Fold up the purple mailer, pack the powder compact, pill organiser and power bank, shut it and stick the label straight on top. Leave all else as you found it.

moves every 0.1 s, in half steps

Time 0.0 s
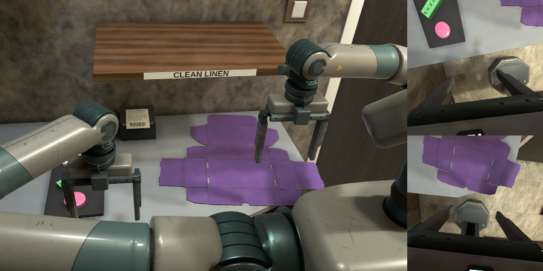C536 R561647444500600500599500515128e641594467 L456671409500600500599500515128e413601336

R501498498 L501498498
B497500505
B489500519
R503498495 B479500537
B471500552
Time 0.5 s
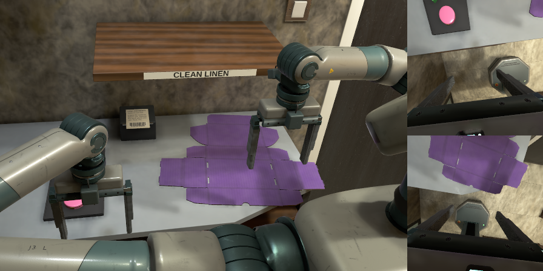C536 R554647437500600499597500523128e635593466 L452671395500600499597500523128e414601322

B466500561
B465500562
B468499557
B474499546
B483500531
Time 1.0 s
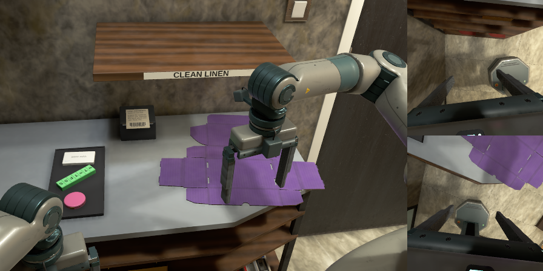C536 R538647411500600500591500542128e610594457 L446670350500600501591500542128e425600271

hold
hold
hold
hold
hold
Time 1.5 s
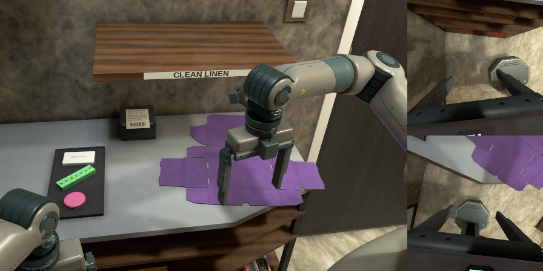C536 R537647412500600499590500543128e607594456 L446671349500600500590500543128e426600266

hold
hold
hold
R504500507502500501487 L499492504500500500479
R517508541509506504500 L483462521506494500500
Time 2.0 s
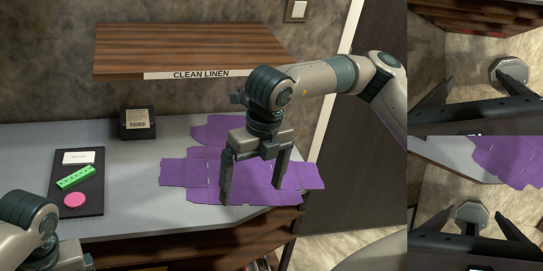C536 R537647412500600501590500543115e607594456 L445670349500600500590499543109e426600266

R529518581517512508479 L466428544514490499463
R539526614521516511500 L469406564523488494500
R541528624524518513487 L484402574530490488478
R542530626526518512500 L502416574535494483500
R539528624525518510487 L513432567540496480479
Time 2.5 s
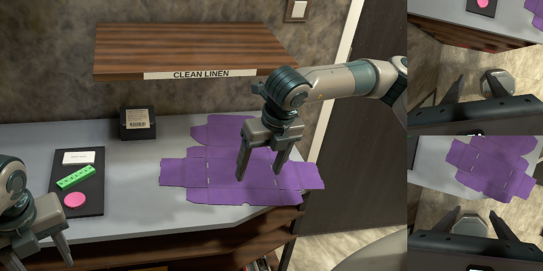C536 R545653437493598517595502531077e624598460 L441651363508598520586483548049e427594266

R539528622525516510500 L521452559542498479500
R539528622526516512486 L524464556542498479479
R539528624526518512500e575524502 L531482556542498477500
R542530626526518512487 L535496559539498476478e498634509
R539528624526518512500 L541514564536498472500
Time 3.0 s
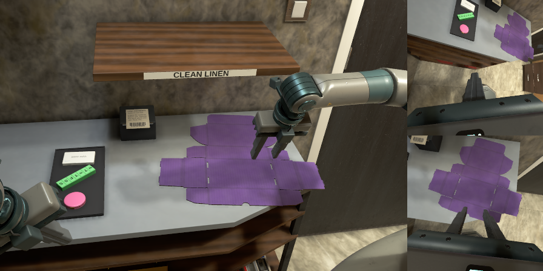C536 R553660465488592536598505519049e641603461 L447646377523584549580454539000e426621265

R539528624526518512487 L546522569536496470500
R539528624526518512500 L555520581536496470500
R539530624526516512486 L564512589534496471500e505578528
R537534614523514511500 L561494586526496479500e494540543
R533538607521514509488 L555482579517496485500
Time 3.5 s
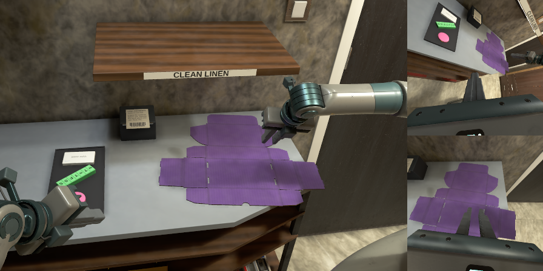C536 R561668492486583554599511508010e654611460 L458649395537564568567431528000e427639270

R526548595518512508500 L547476573511496493500e487536580
R519562582514508505500 L542478570503496497500e490558608
R510576572509506504491 L543482572499496502500e495566635
R504590567 L544488584492494508500e502566673
R502596557 L549498595485492516500e508544694
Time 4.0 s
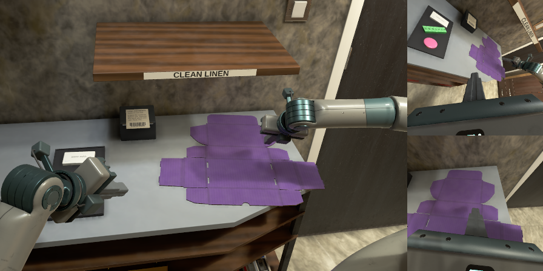C536 R563684510488578561599513503000e656621459 L468646412534564569566432531000e425650294

R501570537 L551510605482490525500e513516701
R500534516 L551520603482488533500e518486685
L543532590485488541500e523480659
L534542576488488544500
R501498496 L524550562493490545500
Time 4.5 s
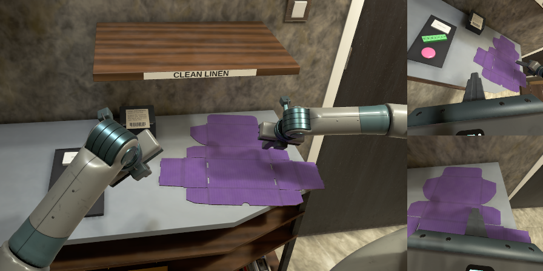C536 R564690513487578561599514503000e656625459 L477653433509578562578456544000e429650334

L515556552497492546500
L510562539502496547500
L505562528503500547500
L505560513507504546500
L508556508508506541500
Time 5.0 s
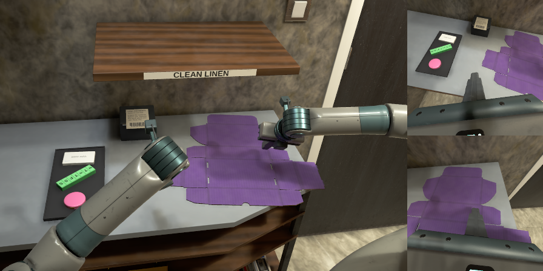C536 R564691513487578561599514503000e656625459 L479667441481575563588485545000e435653347

L527546532505512528500
L543536565501514512500
L556530591498516500500
L560528600497516497500
L562526600497518497500e548504566
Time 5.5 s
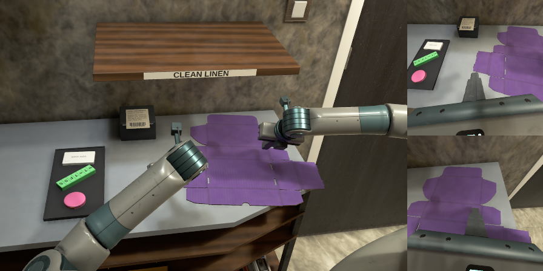C536 R564691513487578561599514503000e656625459 L489675457482574565594492535000e444658357

L562524600497518497500e556512566
L562524600499518494500e559514563
L562526600499518494500
L562526600499518494500
L562524600499518496500
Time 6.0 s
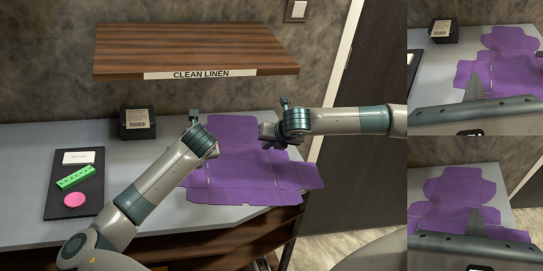C536 R564691513487578561599514503000e656625459 L502682480493576565597490522000e456659372

L562526600497518497500
L562524600497518495500
L560524600499518494500
L560524598499516494500
L556522591499516496500
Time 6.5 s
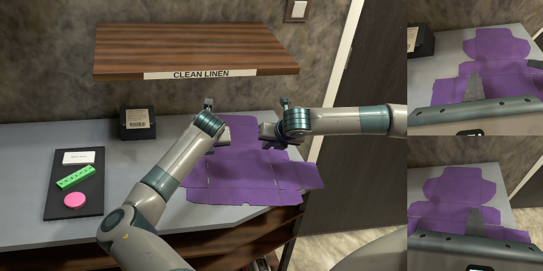C536 R564691513487578561599514503000e656625459 L516688503504578563599488509000e472657386

L549518580499514496500
L532510552
L514502523
hold
hold
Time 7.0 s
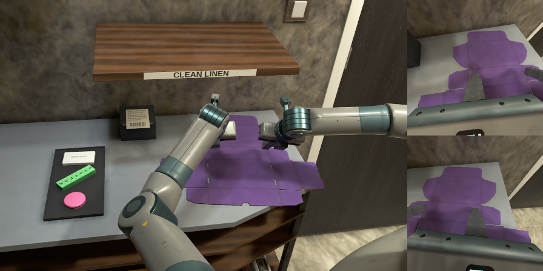C536 R564691513487578561599514503000e656625459 L521690512508578562599487504000e482654393

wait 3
R499496496
L499496496
hold
L499496496
hold
hold
R500522500 L500520500
R501544504 L501544504500502500500e510512500
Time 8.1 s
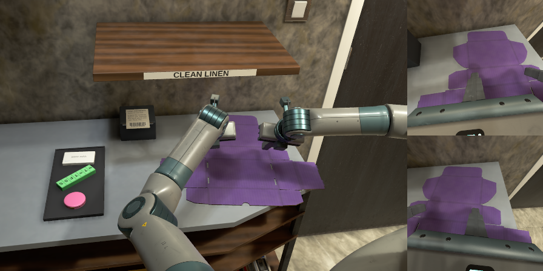C536 R564692513487578561599514503000e656626459 L522692512508578562599486504000e482654393

R501552504 L501554504
R498540499 L497542497500500500500
R483520482500498500500 L481522472500496500500
R466516461500494500500 L459516444500494498500
R452516448498492500500 L440518426498492499500
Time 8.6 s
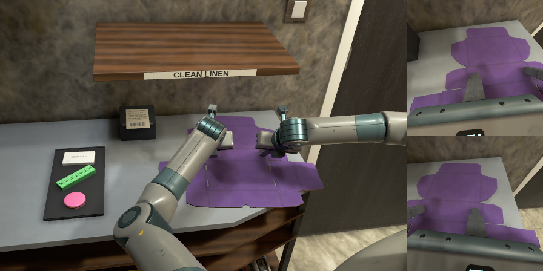C536 R561697511486577562599514505000e654630459 L519697508508576564599486505000e479658390

R444516442498492500500 L431518421496492499500
R444516442496492499500 L428518419494490501500
R449516445496494499500 L431516421494490501500
R449516447496492499500 L430518419494490501500
R449516443496492499500 L430518417494490501500e439514437
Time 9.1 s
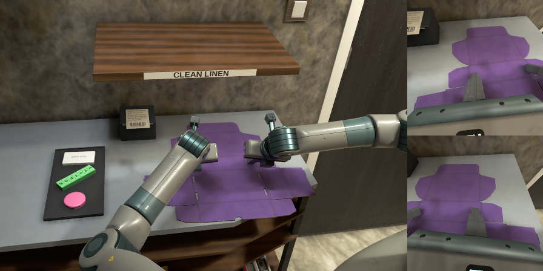C536 R550697500482577562598514510000e646631460 L506697492504576565598486510000e465664376

R446516441496492499500 L430518419494490500500e441510438
R449516443496494499500 L436516425494490500500
R454516448496494499500 L451516444
R453516446496492499500 L464514462
R459516453 L474492480495498503500
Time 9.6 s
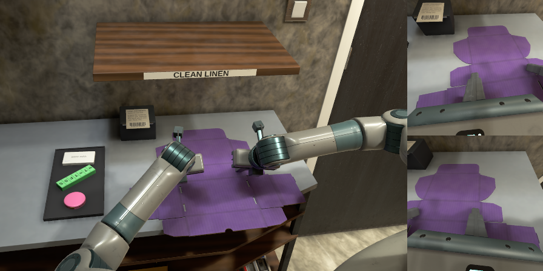C536 R540697490480576561598513515000e637633460 L495697480501577564598485515000e454666365

R464512462 L476468496
R473490476 L461462526497500505500
R480466495495498505500 L441468552500500508500
R474460527497500513500 L426484568503500512500
R465466556500500523500 L423490571505498513500
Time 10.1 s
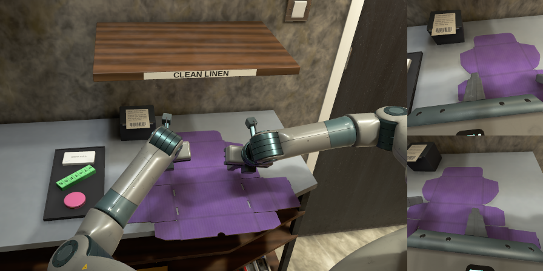C536 R533693489476577560597518516000e633631461 L484692488497577563598491516000e453660368

R456484573501502527500 L423492573506498515500e515466535
R452492580503502528500 L422494573504498516500
R451494583505502528500 L420494576503500514500
R455496577504500526500 L424496568503500514500
R470496551503500520500 L448496548504500509500
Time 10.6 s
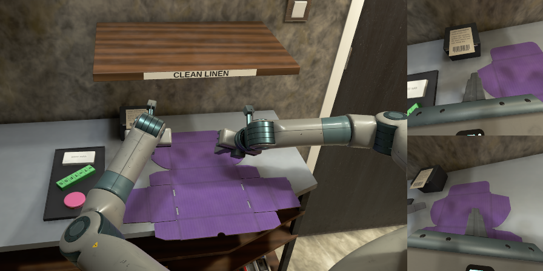C536 R523692507463570561592536515000e633634460 L467692505489575565599500516000e458653377

R485496524
hold
hold
hold
hold
